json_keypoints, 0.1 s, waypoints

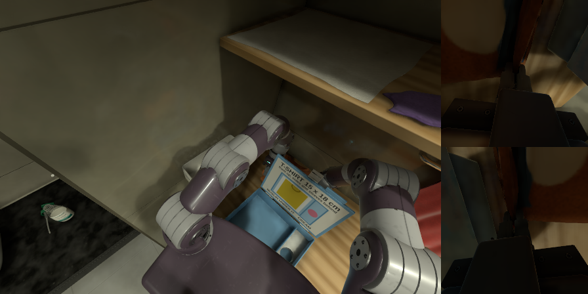R 456 -32 918, -16 36 -92, 94 -24 -26, 7. L 497 105 920, -24 0 -97, -94 23 24, 7. Base. Head 35 52. Camera 6 43 1698, 50 35 -79, 57 -82 0
{"right": {"points": [474.6, -75.0, 1027.8, 443.1, -28.4, 920.9, 468.2, -34.8, 914.1]}, "left": {"points": [526.4, 105.1, 1036.6, 484.3, 108.7, 923.5, 510.0, 102.3, 917.0]}, "base": [0.0, 0.0, 0.000], "head": [0.610, 0.909]}

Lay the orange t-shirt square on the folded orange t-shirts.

{"right": {"points": [472.8, -75.6, 1027.2, 441.7, -30.1, 919.9, 464.6, -36.0, 913.6]}, "left": {"points": [525.4, 106.3, 1034.8, 483.9, 110.1, 921.5, 507.6, 104.4, 915.4]}, "base": [0.2, 0.2, 0.000], "head": [0.601, 0.907]}
